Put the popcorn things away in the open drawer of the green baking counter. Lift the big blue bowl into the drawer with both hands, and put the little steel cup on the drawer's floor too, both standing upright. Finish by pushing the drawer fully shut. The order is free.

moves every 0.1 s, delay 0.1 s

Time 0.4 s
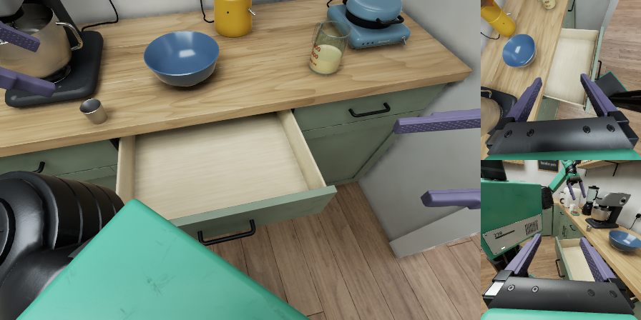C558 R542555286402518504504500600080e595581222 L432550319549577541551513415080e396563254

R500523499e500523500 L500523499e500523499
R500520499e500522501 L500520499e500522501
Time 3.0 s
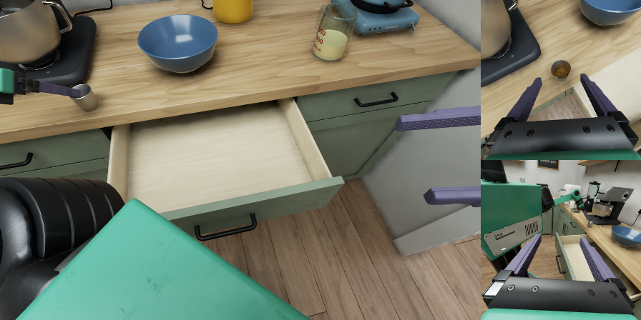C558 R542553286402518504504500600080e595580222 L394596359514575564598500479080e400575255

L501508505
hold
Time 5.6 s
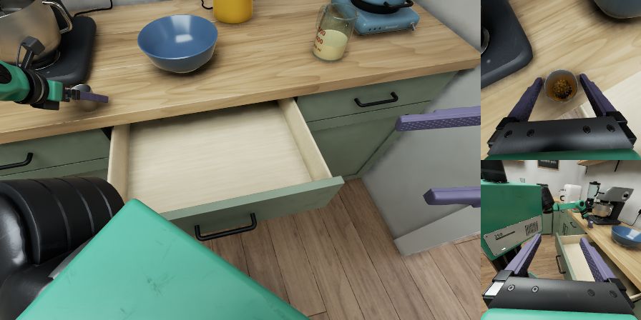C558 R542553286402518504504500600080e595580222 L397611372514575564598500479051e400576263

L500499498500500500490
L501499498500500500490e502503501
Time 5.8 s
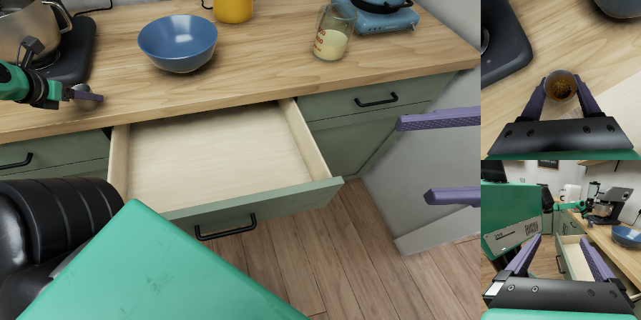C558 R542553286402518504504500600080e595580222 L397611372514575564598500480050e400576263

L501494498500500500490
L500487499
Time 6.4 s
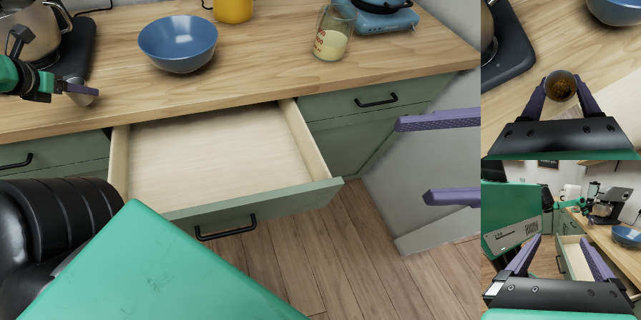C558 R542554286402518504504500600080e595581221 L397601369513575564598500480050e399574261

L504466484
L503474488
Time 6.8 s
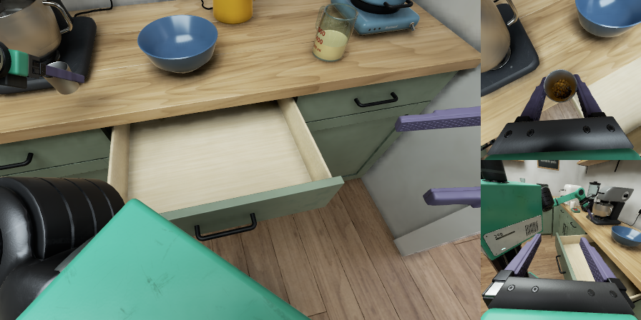C558 R542554286402518504504500600080e595580222 L399588364513575564598500480050e398571260

hold
hold
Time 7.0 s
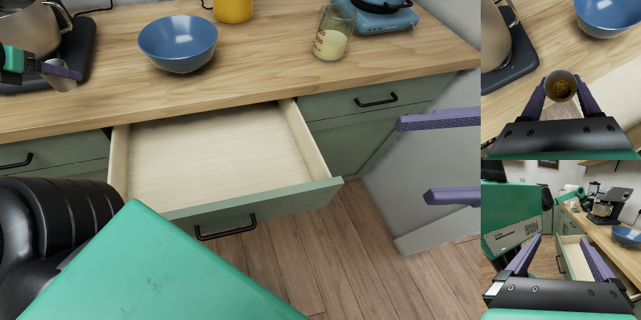C558 R542554286402518504504500600080e595580222 L399588364514575564598500479050e398571260

L500498499
hold
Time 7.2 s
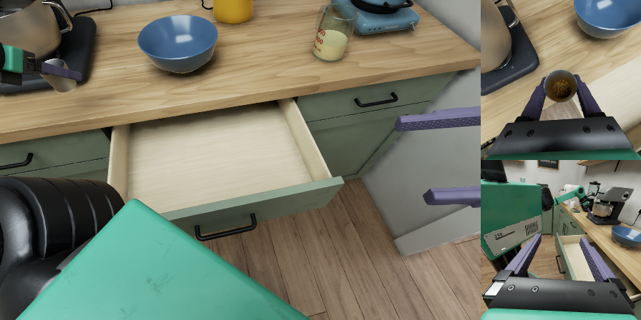C558 R542554286402518504504500600080e595580222 L399588364514575564598500479050e398571260

hold
L508499497
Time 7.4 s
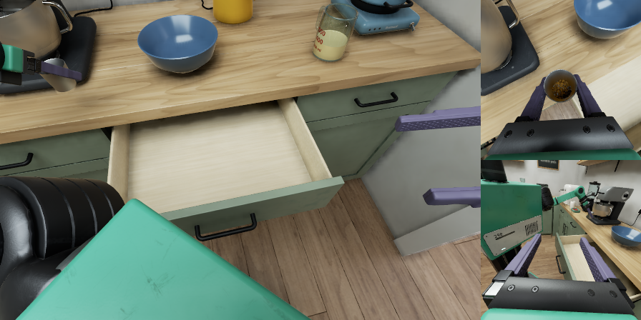C558 R542554286402518504504500600080e595580222 L399588364514575564598500479050e398571260

L517499494501501500500
L529499491e503505493
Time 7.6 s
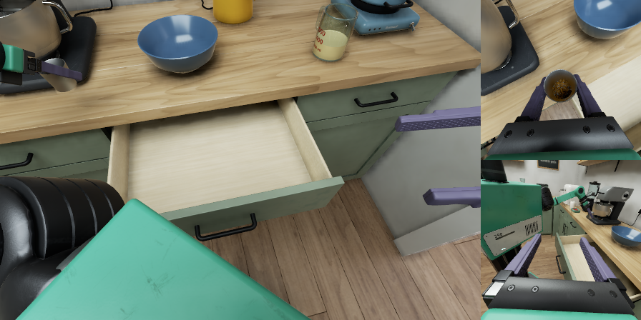C558 R542554286402518504504500600080e595580222 L401588363514575564598500479050e398572258

L540499488500502500500e503505493
L548499487e502503494
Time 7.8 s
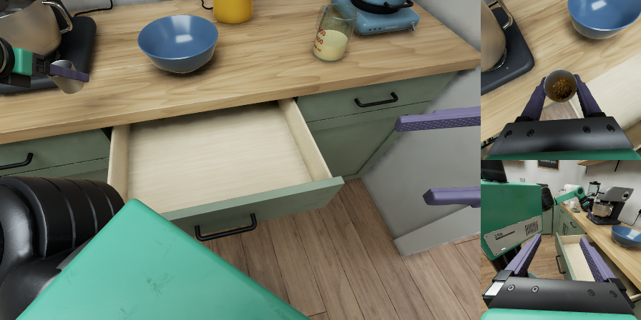C558 R542554286402518504504500600080e595580222 L408588362514575565598500479050e399573257

L551501486500502500500e501501495
L551507485500502499500e501500494
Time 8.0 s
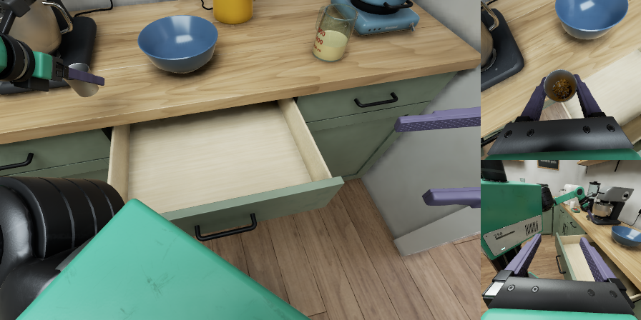C558 R542554286402518504504500600080e595581222 L418588359514575565598501478050e399573256

L549516486500502499500e502502495
L539529489500502499500e501497491
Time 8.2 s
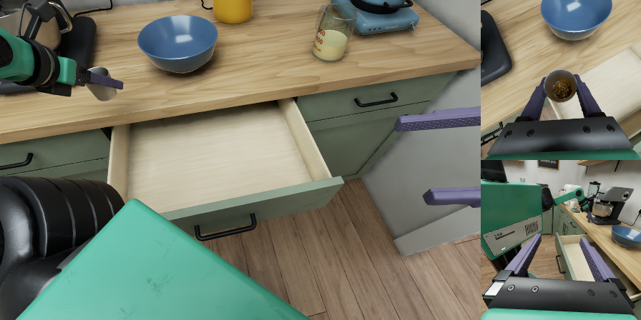C558 R542554286402518504504500600080e595580222 L429590356515575565597501477050e399573254

L528541492500502500500e497486487
L516549494e495477490
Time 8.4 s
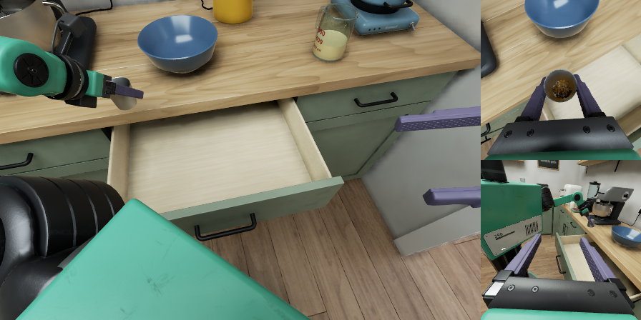C558 R542554286402518504504500600080e595580222 L436597355516575564597500476050e399571252

L506553496e493472497
L500554498e492471507
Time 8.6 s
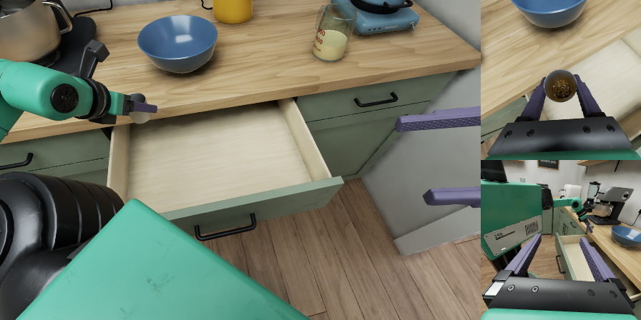C558 R542554286402518504504500600080e595581222 L439608354516575564597501475050e397565251

L498555499500501500500e492474518
L498555499e493480527
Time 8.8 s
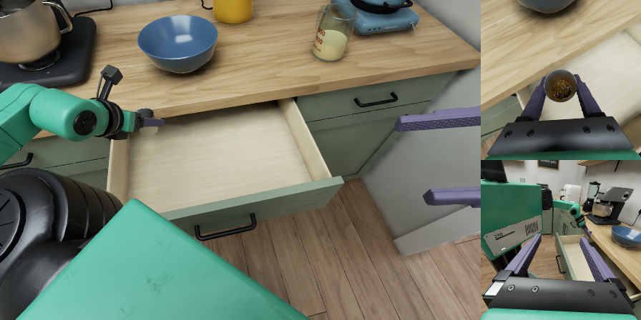C558 R542554286402518504504500600080e595580222 L440620354517575564597500475050e396560254

L498555499e496494529
L499552498
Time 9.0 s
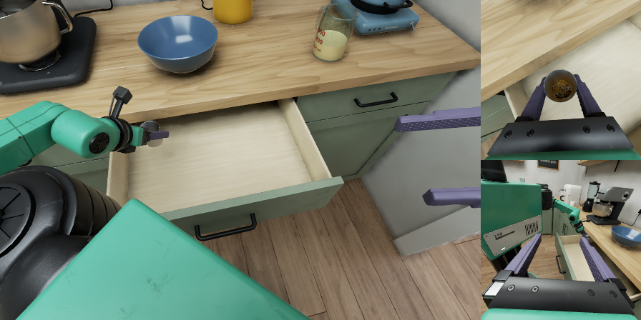C558 R542554286402518504504500600080e595580222 L440632354517575564597500474050e395558260

L499547498499501500500
L499538498
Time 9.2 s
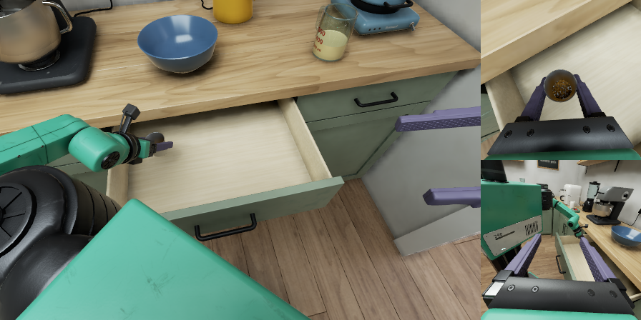C558 R542554286402518504504500600080e595580222 L440643353517575564597500474050e395561264

L499529499
L500520499
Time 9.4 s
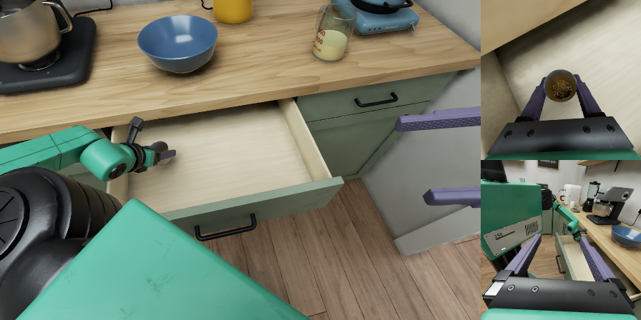C558 R542554286402518504504500600080e595580222 L440651353518575564596500473050e396564267

L500514499
L500507498
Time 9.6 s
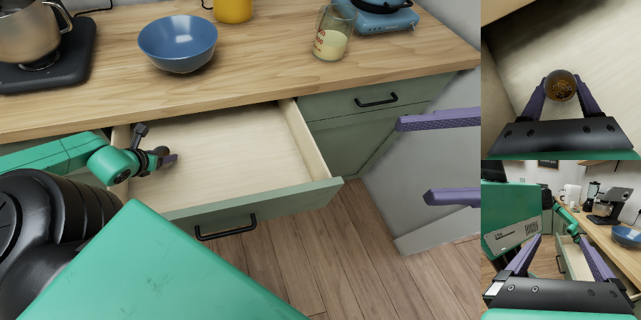C558 R542554286402518504504500600080e595580222 L439655353518575563596500473050e396567267

L500502499500500500522
hold
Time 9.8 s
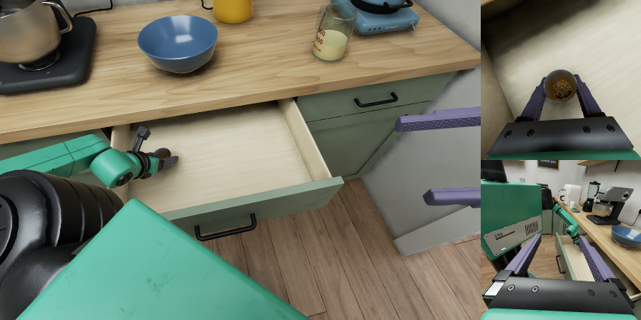C558 R542554286402518504504500600080e595580222 L439656354518575563596500473050e396567268

hold
hold
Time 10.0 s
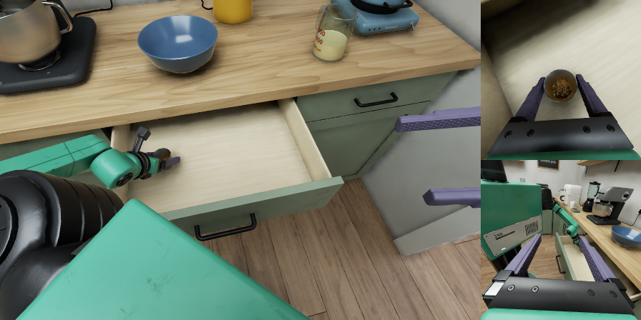C558 R542554286402518504504500600080e595581222 L439656354518575563596500473072e396567268

hold
hold
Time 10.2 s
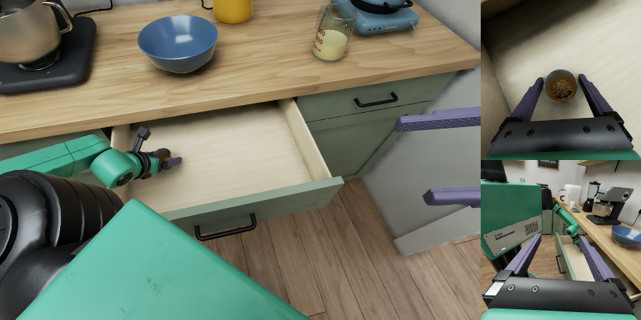C558 R542554286402518504504500600080e595580222 L439656354518575563596500473072e396567268

L499490497
L498481494
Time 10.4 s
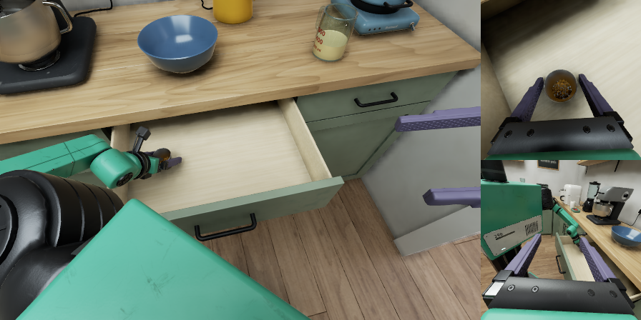C558 R542554286402518504504500600080e595580222 L439655353518575563596500473072e396566267

L497470491
L497459489501499500500
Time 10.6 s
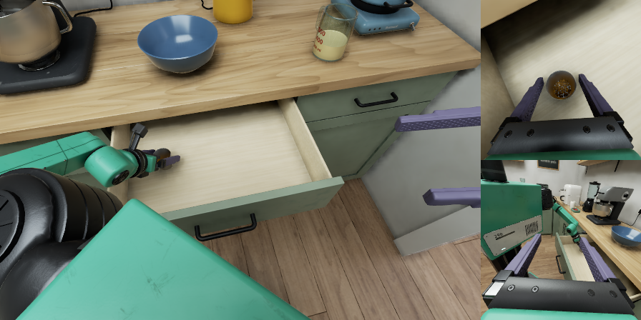C558 R542554286402518504504500600080e595580222 L439649352518575563596500473072e395562264

L497451489500497499500
L498446491500496498500e499467479
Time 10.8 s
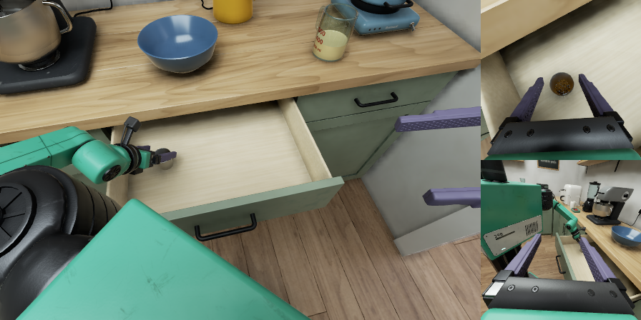C558 R542554286402518504504500600080e595581222 L438639349517575564597499475072e395556259

Re500500500 L498443494500494497500e502466480
L498443496500493496500e505466482
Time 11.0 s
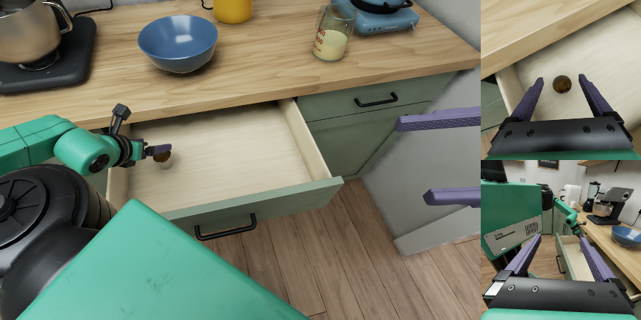C558 R542554286402518504504500600080e595581222 L438627348516575564598497479072e395549255

L498443498500492495500e507471482
L499443500500491495500e507482481
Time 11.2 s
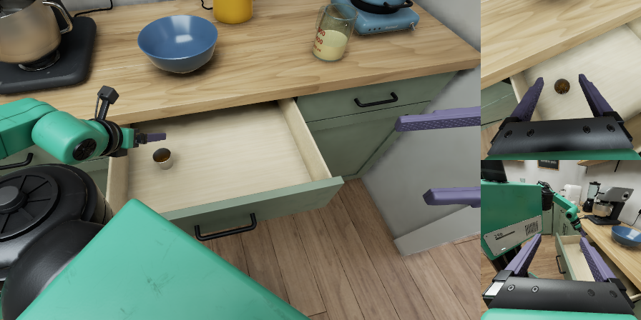C558 R542554286402518504504500600080e595581222 L437615348515575565599494484072e396542251

L497444507500490494500
L496446514500489494494e499503497
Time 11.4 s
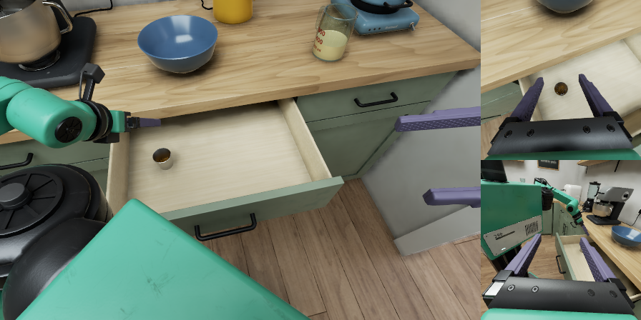C558 R542554286402518504504500600080e595581222 L437603349513575565599491491072e397540248

L494449524501488493500e496506514
L492454533501487493489e494502529
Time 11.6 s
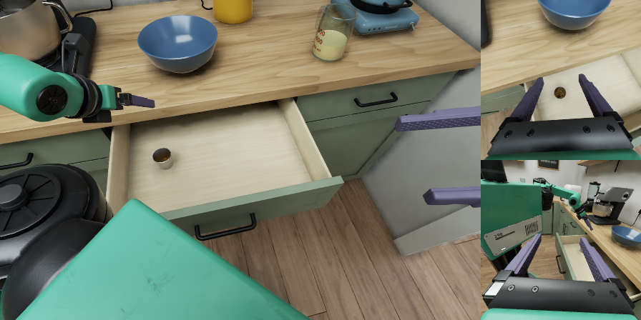C558 R542554286402518504504500600080e595581222 L436593354511574566599486500070e397541250

L491460540500487493500
L491465543500487493494
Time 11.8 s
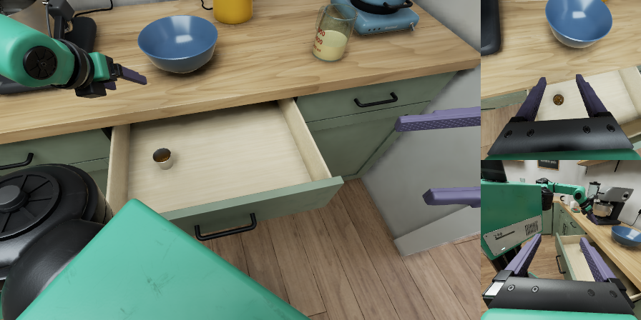C558 R542554286402518504504500600080e595581222 L434584362508574567598481509061e395541258

L491468545500487493500
L491472547501487493495
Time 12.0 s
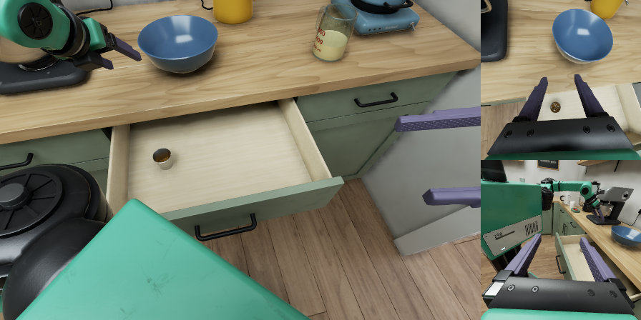C558 R542554286402518504504500600080e595581222 L432578371506574567595476518055e395540268

L491483550501487494500
L491497550501488495500
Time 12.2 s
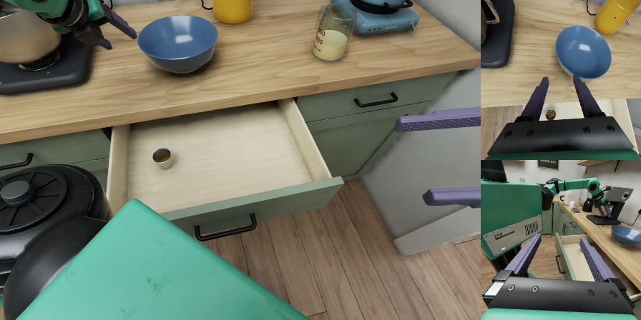C558 R542554286402518504504500600080e595581222 L431574382503574567592471527050e397540278

L493514543501491496500
L495526533501495498500
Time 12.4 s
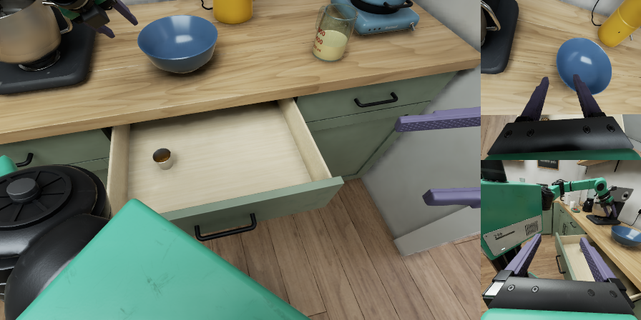C558 R542554286402518504504500600080e595581221 L429576392502574567589468533050e399542286

L497526520501497499500
L498520510
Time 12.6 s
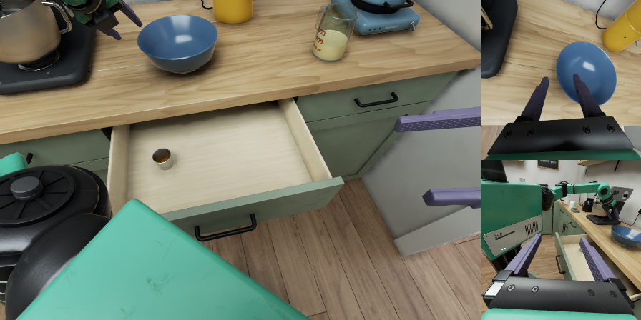C558 R542554286402518504504500600080e595580221 L429582397501575567588467535050e400543290

L499510503
hold
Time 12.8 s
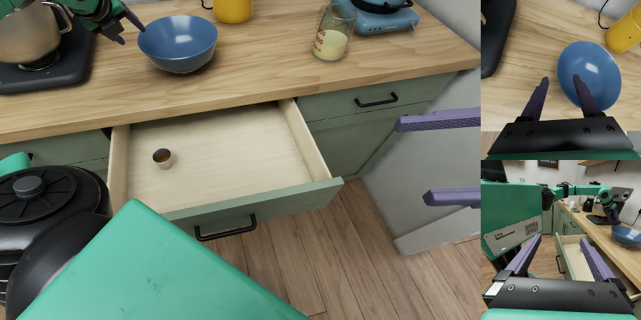C558 R542554286402518504504500600080e595581221 L429585398501574567587467536050e401544291

L500500499
hold
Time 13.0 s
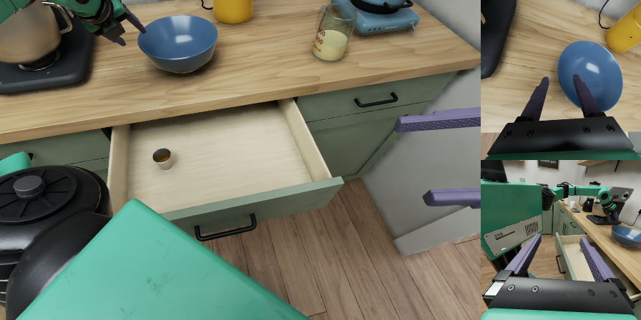C558 R542554286402518504504500600080e595581221 L429585398501574567588467535050e401544291

L500500499
L500505502
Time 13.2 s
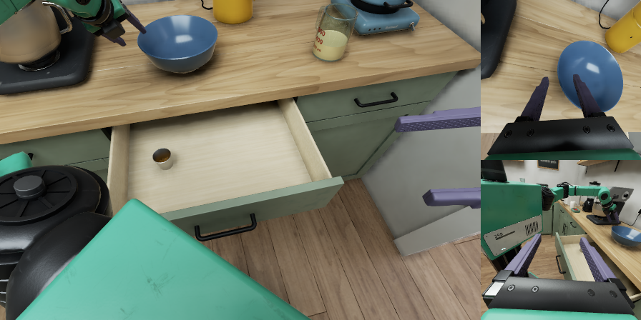C558 R542554286402518504504500600080e595581221 L429585398501574567588467535050e401544291

L500511507
L500519513
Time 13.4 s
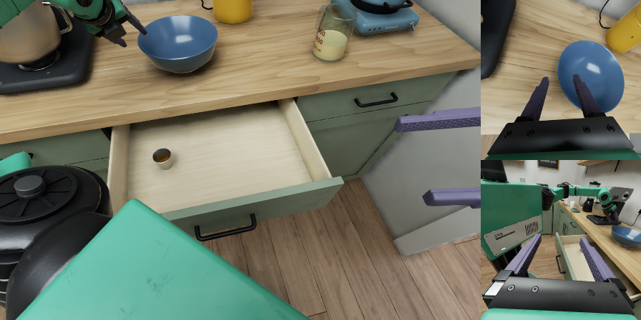C558 R542554286402518504504500600080e595581222 L429588400501574567588467535050e401545293

L500525517
L500525516
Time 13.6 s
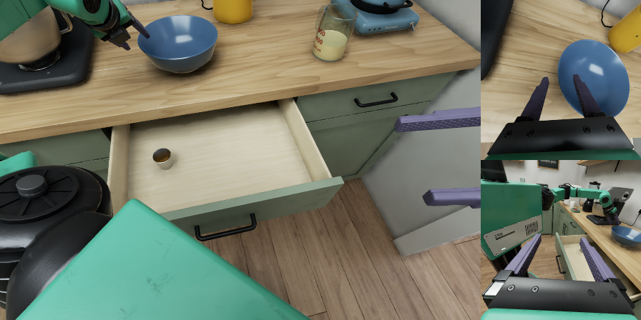C558 R542554286402518504504500600080e595581222 L429593404501574567588467535050e403546296

L500520513
L500515509
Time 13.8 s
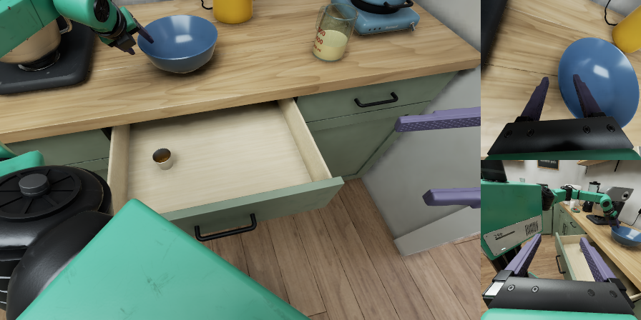C558 R542554286402518504504500600080e595580221 L428598407501574567588467536050e404548298

L501511506
L501505503
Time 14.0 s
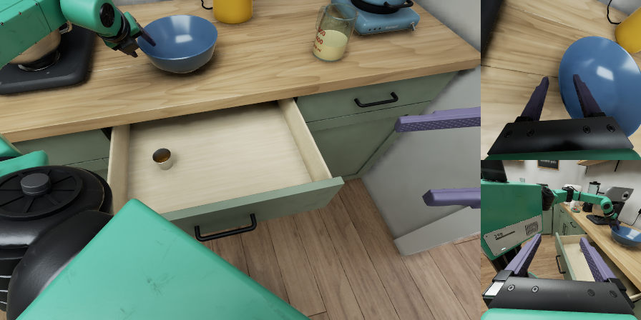C558 R542554286402518504504500600080e595581221 L429601409501574567588467535050e405549300

L500501500
hold
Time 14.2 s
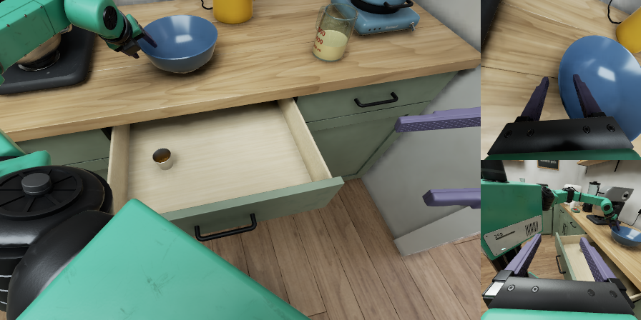C558 R542554286402518504504500600080e595581221 L429602409501574567588467535050e406549300

L500499498500500500460
L500498499500500500460
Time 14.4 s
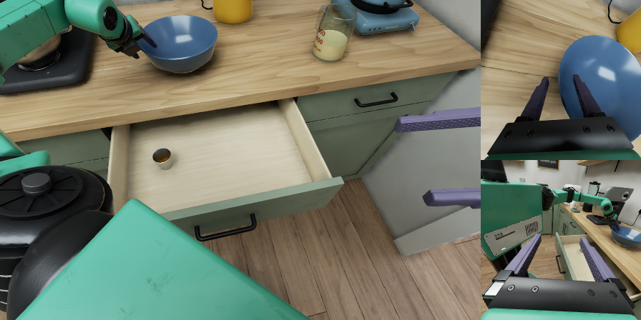C558 R542554286402518504504500600080e595581221 L429602409501574567588467535050e406549300

L500498499500500500460
L501498499500500500477
